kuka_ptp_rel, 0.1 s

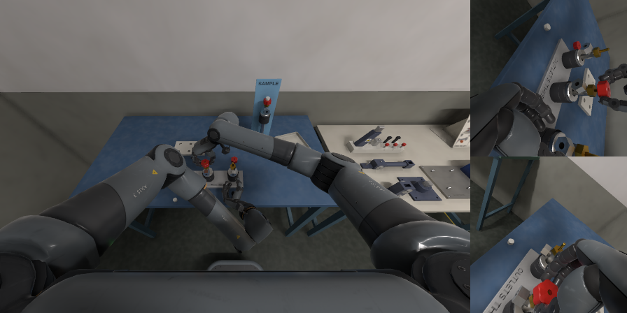R joints 57 20 -61 83 76 -61 -29, 525 129 143, -3 -2 -100, -3 100 -2, 29, tips 17 25 123, 26 70 125, 6 70 125, -14 43 56. L joints 70 7 -125 96 28 -110 -73, 453 10 92, 100 0 -1, 0 -73 69, 39, tips 17 -19 123, 26 -75 125, 6 -75 124, -13 -40 67. Torso joints 799. Base. Head 0 52. Camera 125 0 696, 62 0 -79, 0 -100 0

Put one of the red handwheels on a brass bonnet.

R: PTP_REL {A1 -0.06, A2 -0.32, A3 -0.08, A4 -0.70, A5 0.03, A6 0.22, A7 -0.47}
R: GRIP(13.7)
L: GRIP(39.3)
